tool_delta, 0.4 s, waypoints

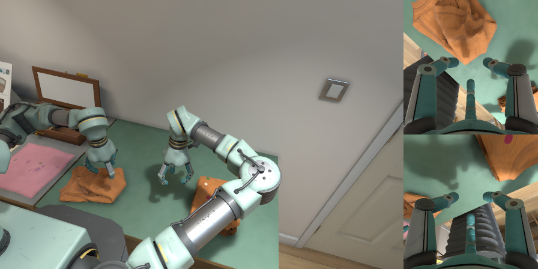R -37 645 537, -6 100 -7, 24 -5 -97, 53, tips 0 -34 147, 30 17 147, -30 17 147. L -287 669 575, -2 100 9, 33 -8 94, 53, tips 0 35 147, 30 -17 147, -30 -17 147. Base. Camera 819, 6 63 77, 100 -10 0

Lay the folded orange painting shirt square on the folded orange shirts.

R434418516498496516498t500500500i499499500m501500500 L488486528497505443499t500499500i499500500m500500500 B500500500
